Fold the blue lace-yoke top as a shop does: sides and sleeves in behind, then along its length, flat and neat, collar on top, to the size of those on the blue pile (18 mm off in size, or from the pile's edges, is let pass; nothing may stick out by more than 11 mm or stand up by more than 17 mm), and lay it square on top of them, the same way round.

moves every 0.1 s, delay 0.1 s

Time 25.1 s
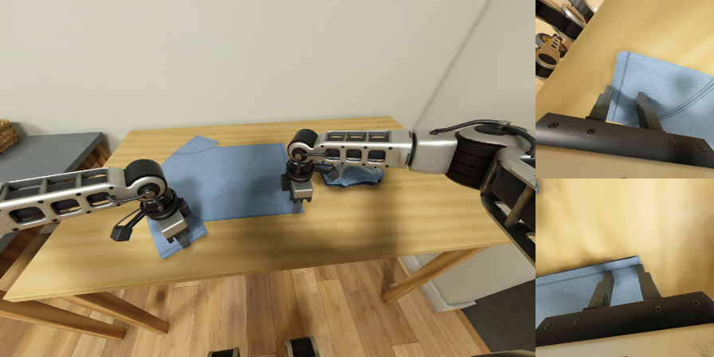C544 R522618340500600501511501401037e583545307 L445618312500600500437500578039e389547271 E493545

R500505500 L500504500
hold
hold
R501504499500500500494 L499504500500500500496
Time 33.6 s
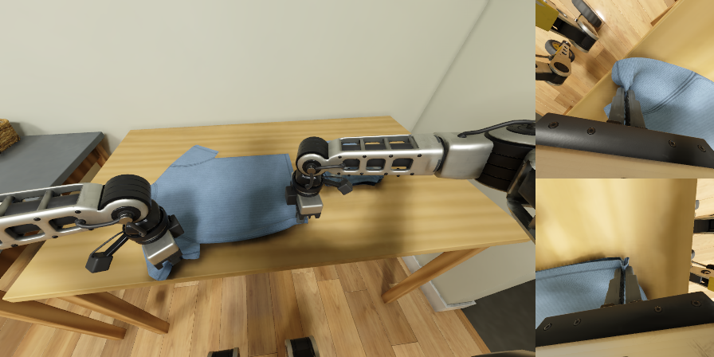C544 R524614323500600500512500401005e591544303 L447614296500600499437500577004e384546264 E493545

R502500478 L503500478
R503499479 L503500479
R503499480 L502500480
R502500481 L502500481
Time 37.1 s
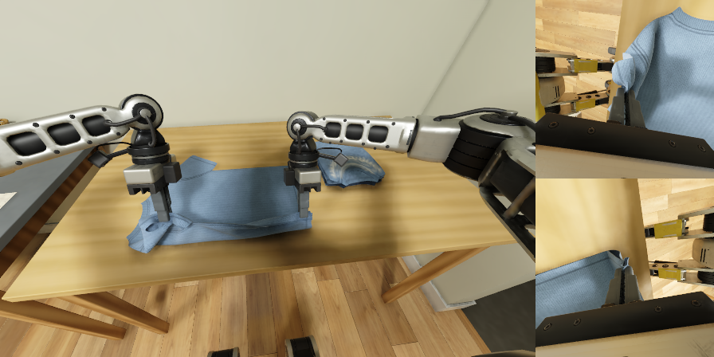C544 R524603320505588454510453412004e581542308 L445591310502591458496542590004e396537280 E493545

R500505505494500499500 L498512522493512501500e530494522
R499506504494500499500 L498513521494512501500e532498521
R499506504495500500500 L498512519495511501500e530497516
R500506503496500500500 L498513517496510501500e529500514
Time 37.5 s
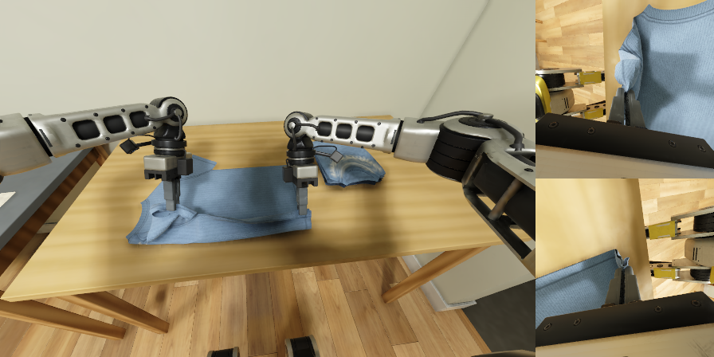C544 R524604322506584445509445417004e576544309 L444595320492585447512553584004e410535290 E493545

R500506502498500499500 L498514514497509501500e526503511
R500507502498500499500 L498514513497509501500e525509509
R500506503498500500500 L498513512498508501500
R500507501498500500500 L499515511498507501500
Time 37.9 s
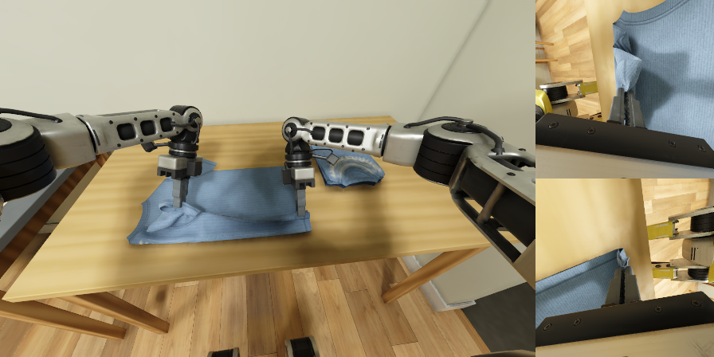C544 R524608324507581442509441419004e573546310 L444602326484581444523558578004e422537295 E493545

R500507501498500500500 L499515510499507501500
R500507501 L500515509499507501500
R500506501499500500500 L499514508499506501500
R500507501 L499514507499505500500
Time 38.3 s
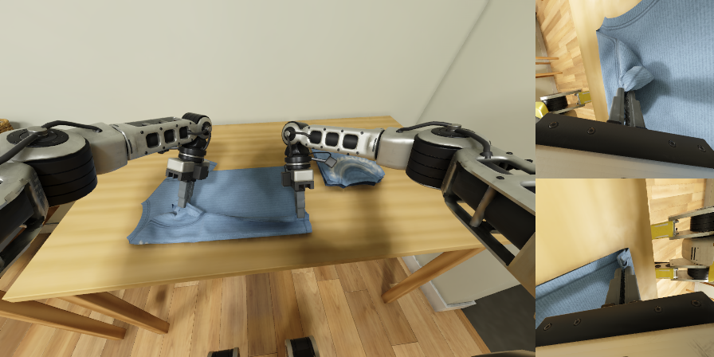C544 R524611324506579440509439421003e571548310 L443608331477580444530561574004e432543297 E493545

R500507500 L499513506500504500500
R500506500 L500512505500504501500
R500503500 L500507503
L500503501500501500500
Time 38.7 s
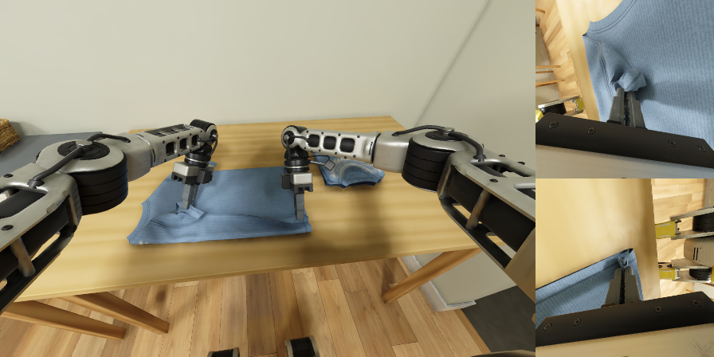C544 R524614324507579439509439421004e570550310 L443614333473579445534562571004e441547298 E493545

hold
hold
R500500500
hold
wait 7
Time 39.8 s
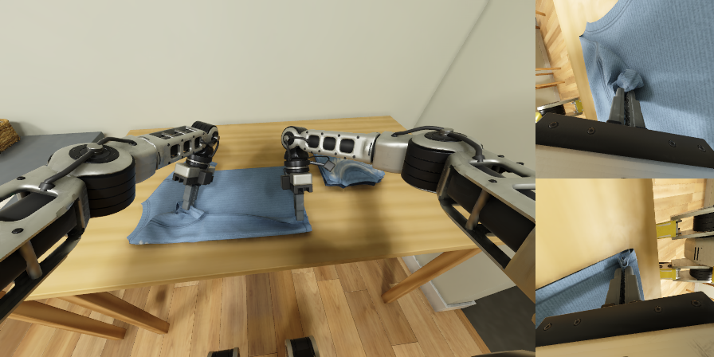C544 R523614324507579439509439421004e569550310 L443614334472579445535562571004e442548297 E493545

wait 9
L500494495500499500500
L500487491500497499500
L500483489500495499500
L501483488499495500500
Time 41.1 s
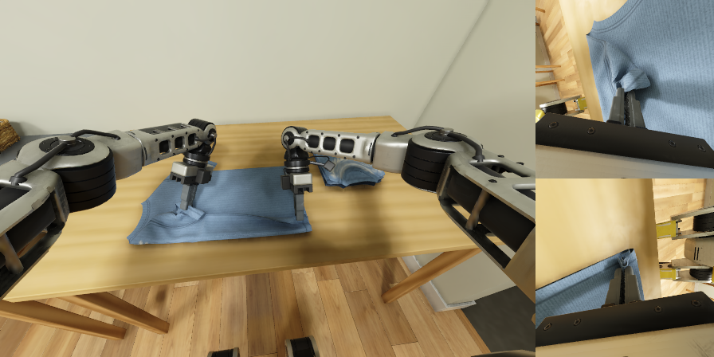C544 R523614324507579439509439421004e570550310 L443611331474579444533561572004e436545297 E493545

L500484488499496500500
L500486489500496500500e481486497
L500489489500496500500e485486498
L500491490499496500500e489489498
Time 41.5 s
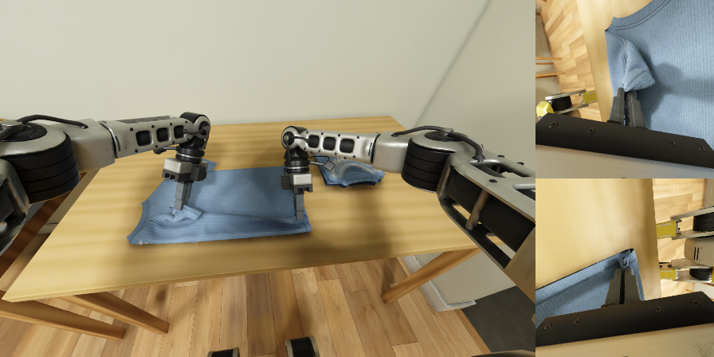C544 R523614324507579439509439421004e570550310 L443604326478579443528561574004e426539296 E493545

L499494491498497500500e493493499
L499496493497498501500e499494500
L500499497497499501500e504498501
L500502501497500501500e510501503
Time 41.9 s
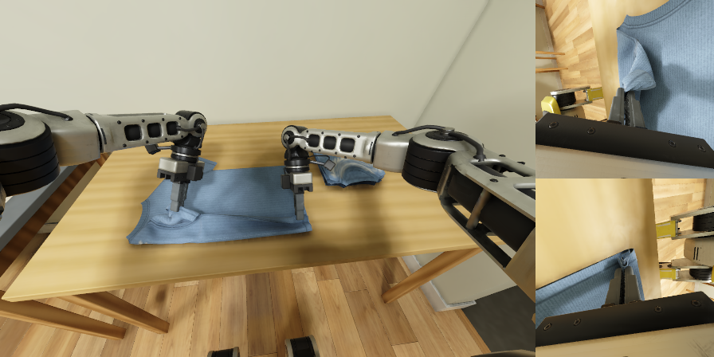C545 R523614324506579439509439421004e570550310 L443602323479577440525564573004e423535296 E493545

L499509505497501501500
L499513510498502501500
L499515510499503500500
L499514508499503500500
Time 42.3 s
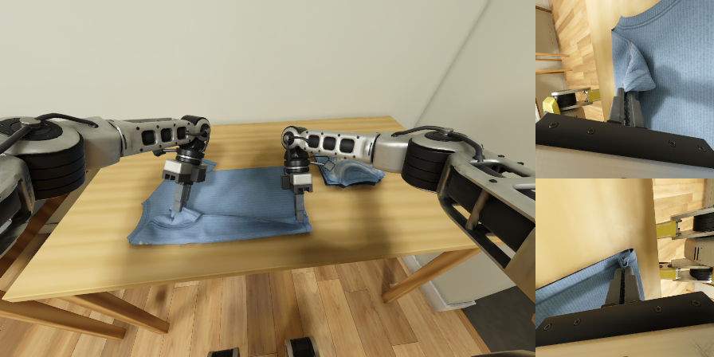C544 R523614324507579439509439421004e570550310 L442606326477575437525567570004e429539297 E493545

L499513507
L500513506500502500500
L500512504
L500510503500502500500
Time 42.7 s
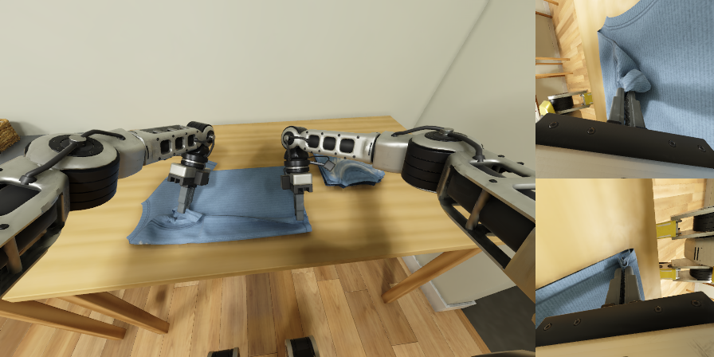C544 R523614324507579439509439421004e569550310 L442612328476574437528567569004e437545298 E493545

hold
L500502500501501500500
hold
hold
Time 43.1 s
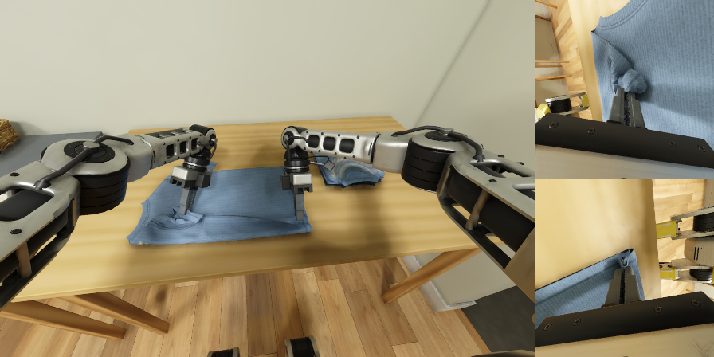C544 R523614324507579439509439421004e569550310 L442614329474574438529567569004e440547298 E493545

hold
hold
L500493499501499500500
L501487498501498500500
L500483496503497499500
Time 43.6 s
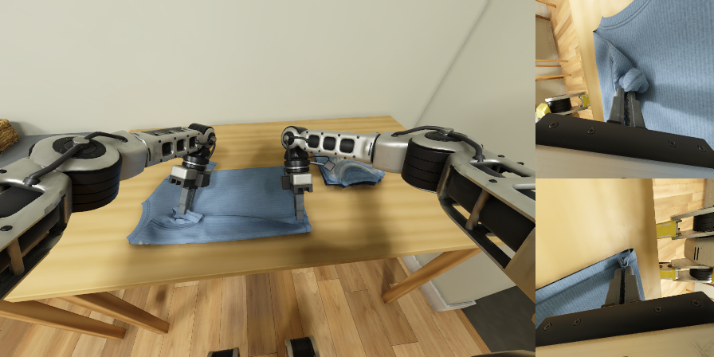C545 R523614324507579439509439421004e569550310 L442612328475575439528566570004e438545298 E493545

L501483494504496499500
L500481492504494498500
L501481490505493498500
L501482489507493498500
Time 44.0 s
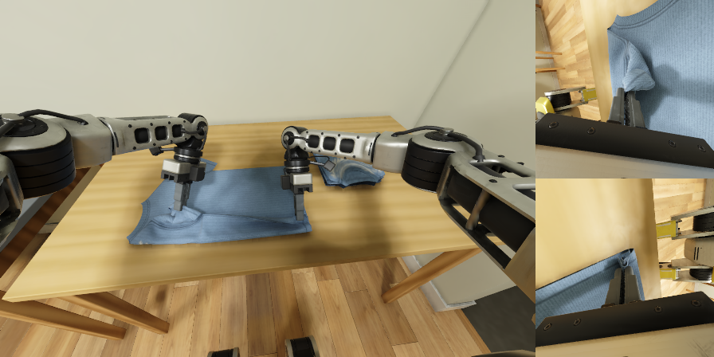C544 R523614324506579439509439421004e569550310 L442604326481579442525561575004e426537297 E493545

L501482487507492498500
L501482484509490498500
L502483481511488497500
L503484478512487498500
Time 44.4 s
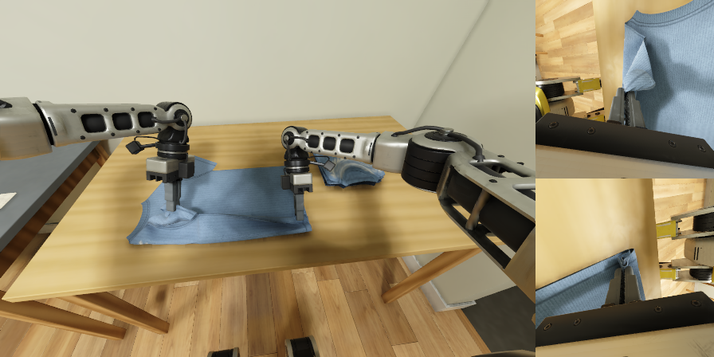C545 R523614324506579439509439421004e569550309 L443596319490587451515550585004e412529291 E493545

L503486477513487499500e466480473
L503491477513487499500
L502495478512487499500
L502499480511488500500
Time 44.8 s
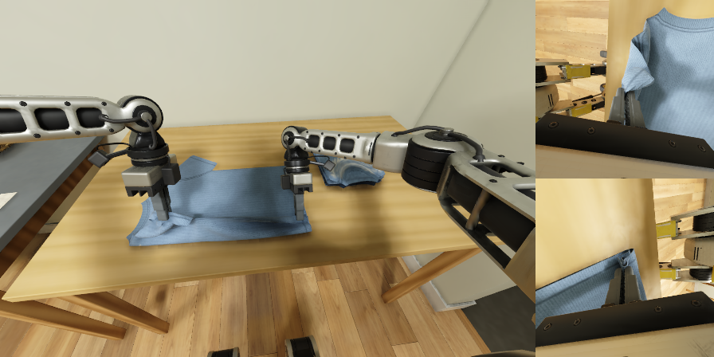C544 R523614324506579439509439421004e569550310 L444591309500595468499532595004e397521280 E493545

L502500482511489501500
L502502483510490501500
L502503484508491501500
L501504486507492501500
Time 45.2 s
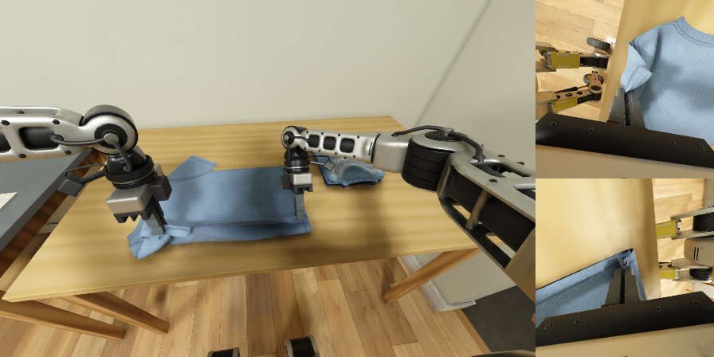C544 R523614324506579439509439421004e570550310 L445592302503599484483516597004e388519270 E493545

L501504489506493501500
L501503494504496501500
L500501498
hold
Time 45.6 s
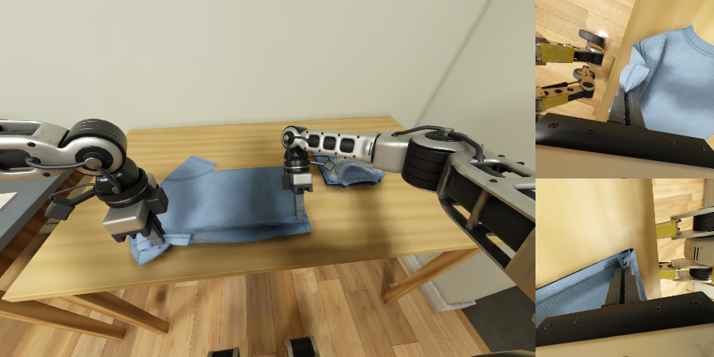C544 R523614324506579439509439421004e570550310 L446593298502600492475508596004e385519266 E493545

hold
hold
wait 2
L500501503497502499500
L499502506495504499500
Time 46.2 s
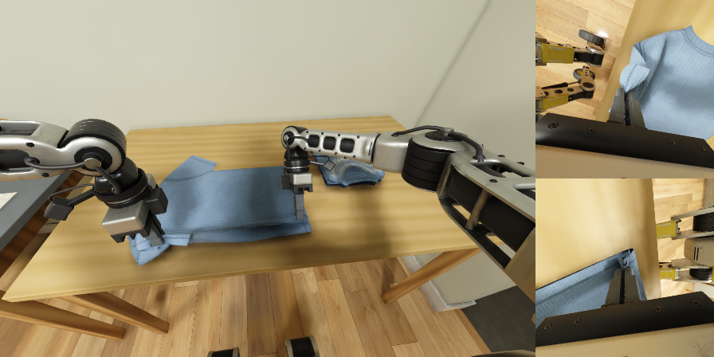C544 R523614324507579439509439421004e570550310 L446593298502600491475509596004e385519266 E493545

L499503509494504499500
L499504509493505499500
L499505510492506499500
L499505511492506498500
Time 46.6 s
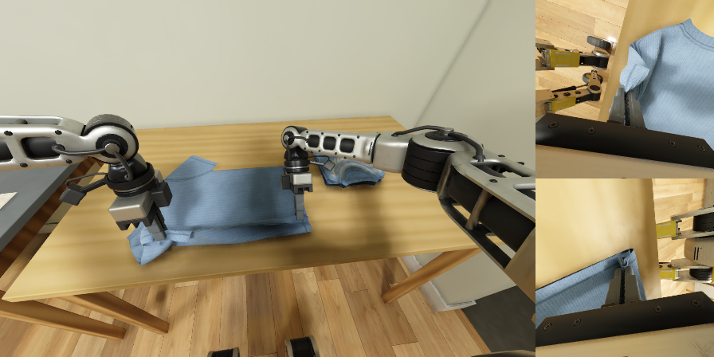C544 R523614324507579439509439421004e570550310 L445595301503598481482519597004e388520270 E493545

L499505512492506498500
L498506513492506499500
L498506513491507500500
L499507514491508500500
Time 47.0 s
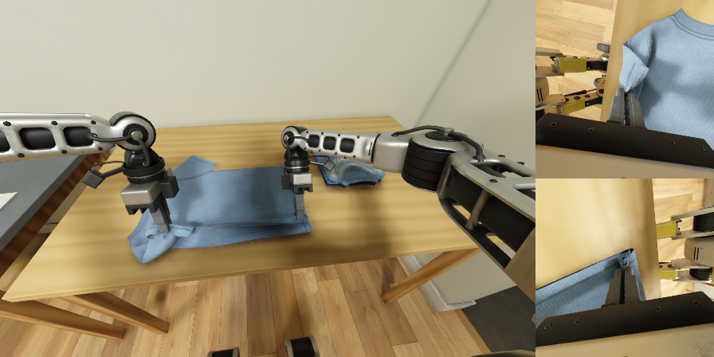C544 R523614324507579439509439421004e570550310 L444597307503595468492532594004e392523276 E493545

L499508515491508500500
L498509516490508500500
L498509516490508500500
L499510516491508501500
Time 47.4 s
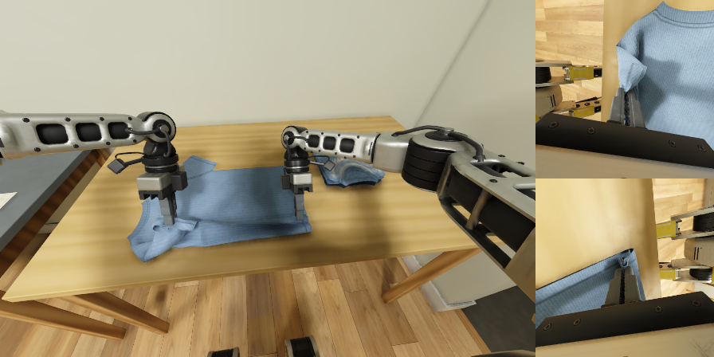C544 R523614324507579439509439421004e570550310 L444600313498589454503546589004e401527284 E493545

L499510515492508501500
L499509514492508501500
L499508514493507501500
L499508514494506501500
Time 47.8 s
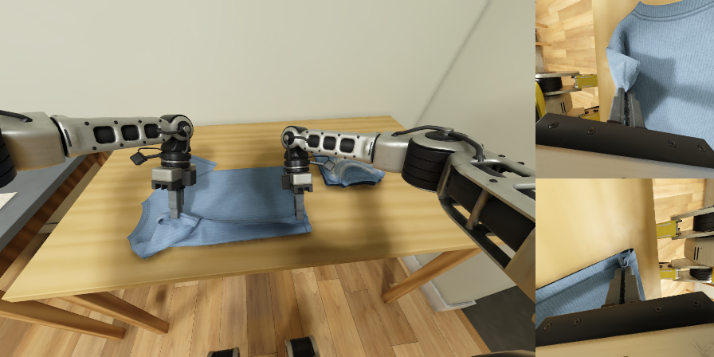C544 R523614324507579439509439421004e570550310 L443604320491582444513557581004e413533292 E493545

L499508513495506502500
L499507511495506502500
L499506510496505501500
L499506510496504501500
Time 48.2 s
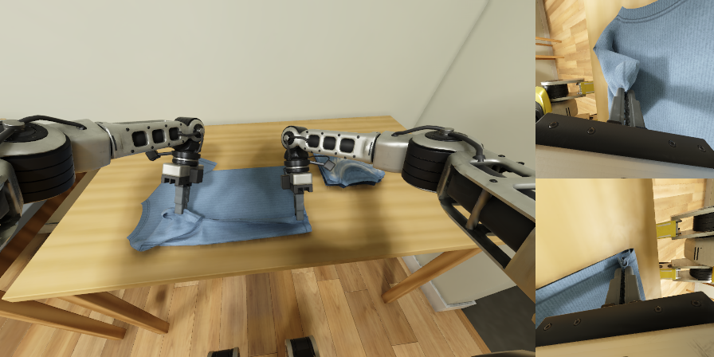C544 R523614324507579439509439421004e570550310 L443607325485577438518564575004e425539296 E493545

L499506509497504501500
L500504508498503501500
L500502504499502501500
L500501501
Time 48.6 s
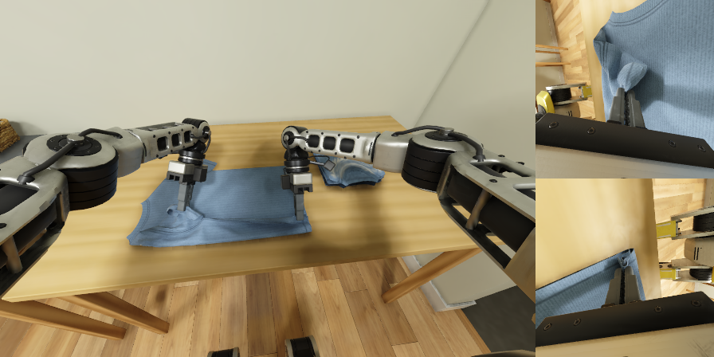C544 R523614324507579439509439421004e570550310 L443609329481574436521567571004e437545298 E493545

hold
hold
hold
L500502502500501500500
L499505504500502499500
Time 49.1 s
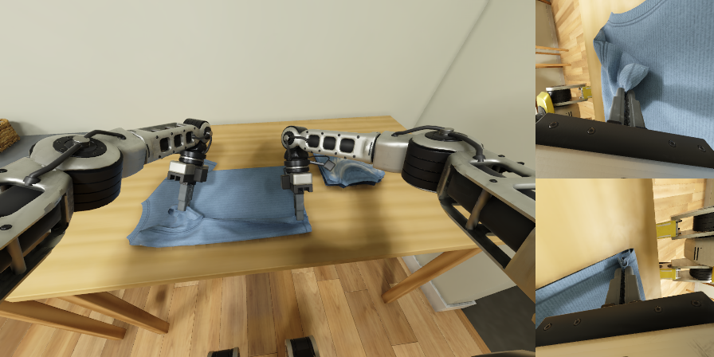C544 R523614324507579439509439421004e570550310 L442610329480574436521567571004e438545298 E493545

L500507505499503499500
L500506505500503500500e537519496
Le525512496
L500500500500501500500
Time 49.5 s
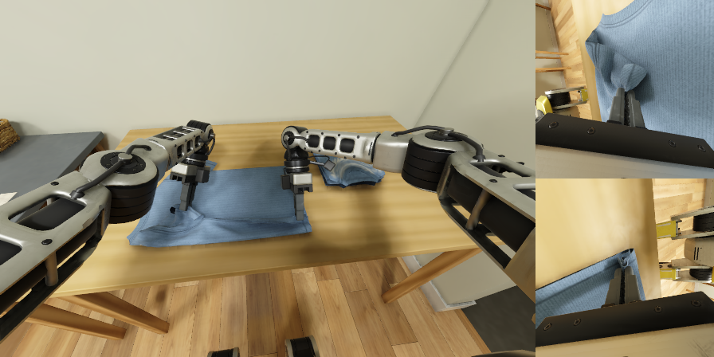C545 R523614324507579439509439421004e569550310 L442612331479574437524567570004e449551297 E493545

hold
hold
hold
hold
R500498501499500500510 L500499501500500500510
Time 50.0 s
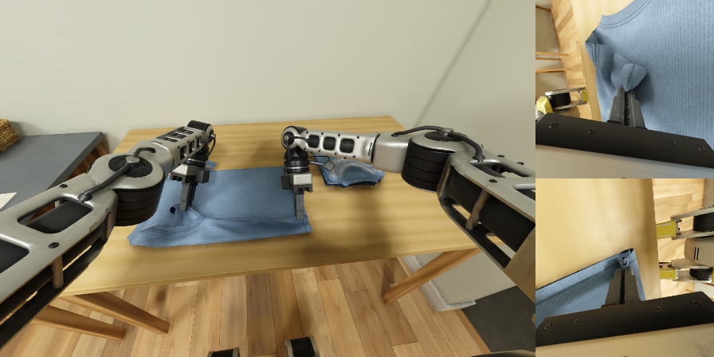C544 R523614324507579439509439421004e570550310 L442612331478574437525567570004e451552296 E493545

R500496502499500500518 L500497501500500500518
R500495502 L501495502
R500494502 L502494502e496493501
R499493504 L501496501
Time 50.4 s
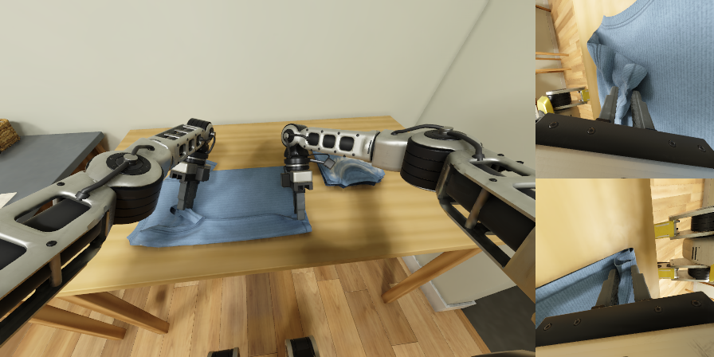C544 R523612325507579439509438422022e569549310 L443611332478574437525567570022e451551297 E493545

R499492506
hold
R500498502
hold
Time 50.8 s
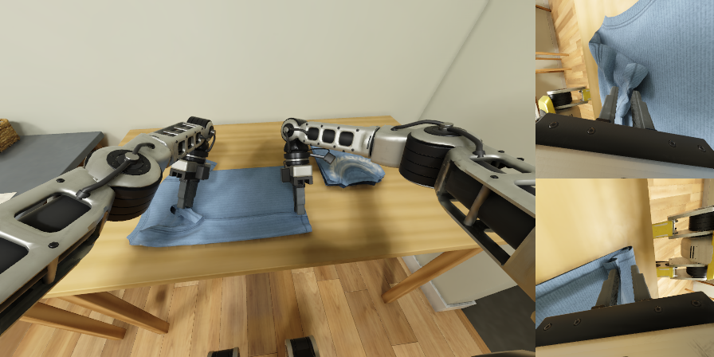C544 R523610327506579439509438422022e568548310 L443610332478574437525567570022e450550297 E493545

hold
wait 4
R499499503503500500500 L501500504503501500500e488492503
R499499506505500500500 L503500507505501499500e481484503
R499498508506500500500 L503499509507501498500e480482502
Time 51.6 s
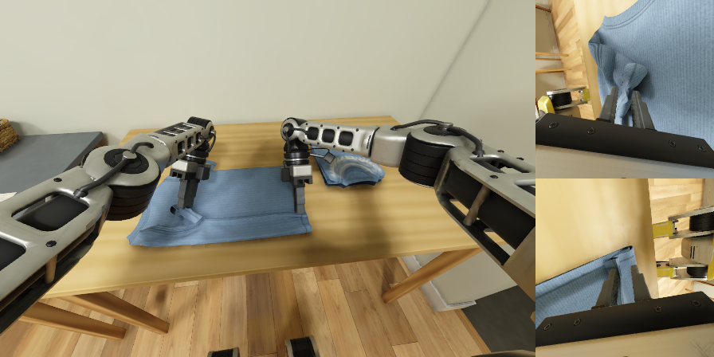C544 R523610327506580440509439421022e568548310 L443610332478575438525566571022e448549297 E493545

R499497509507500501500 L503499509508501497500
R499496510508500501500 L503498511509501496500
R499496510509500501500 L503498511510502496500
R499494511510500501500 L501498512511502496500
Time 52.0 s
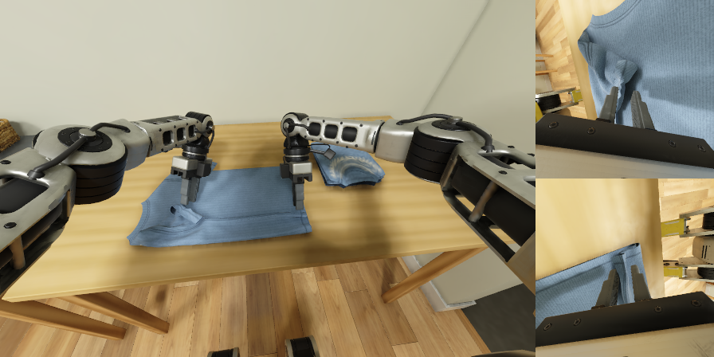C544 R523609331506585448510448415022e570545311 L444609336480583447529556577022e440542299 E493545

R499494511511500501503 L499497513512502495503
R499493511512500501500 L499494513513502494500
R499492510513500502503 L499492514513503494506
R499491509514500502500 L498490514513503494500
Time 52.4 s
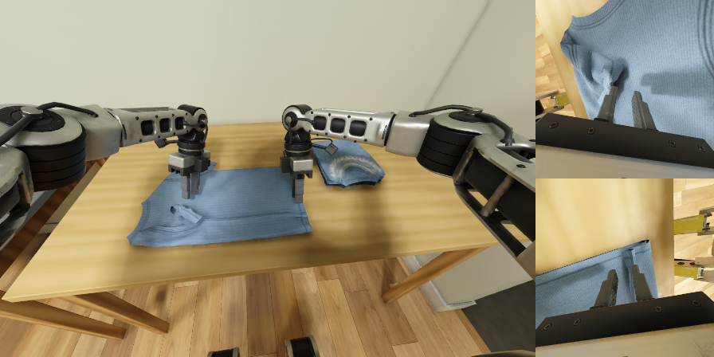C545 R522606336505593463510463408025e574542310 L444608341485592463535540585025e430534298 E493545

R499490509514500501504 L498490513513503494503
R499491509512500501500 L498489511512502495500
R499491508511500502503 L499489510511501495504
R499492507510500502500 L499489509510501495500
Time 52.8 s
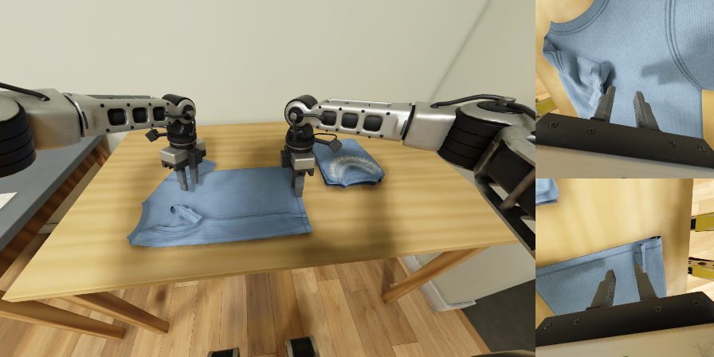C544 R522602340503598482511482402032e579538309 L444604347491598482541520589031e420528295 E493545

R499492506510500501503 L497489508510501495503
R499492506509500500500 L497489506508501496500
R500493505507500501500 L498490505507501497500
R500496503 L499495503504501498500
